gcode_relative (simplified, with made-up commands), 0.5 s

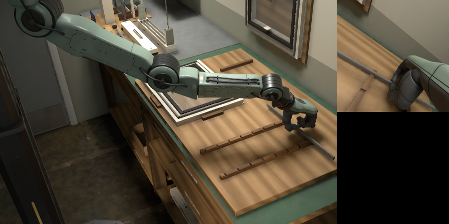R 822 -278 43, 3 0 -100, 100 -5 3, 0, tips 22 44 128, 25 66 130, 8 53 86, -13 49 77. Base. Camera 39 -1225 979, 25 78 -57, 92 -37 -10

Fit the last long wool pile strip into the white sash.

G91 G1 X0.4 Y0.1 Z34.3
M100 (thumb) 0.8 2.8 -0.7
M100 (index) 1.2 -3.5 -1.0
M100 (middle) 0.1 0.2 -6.7
M100 (ring) 0.0 1.1 -4.2
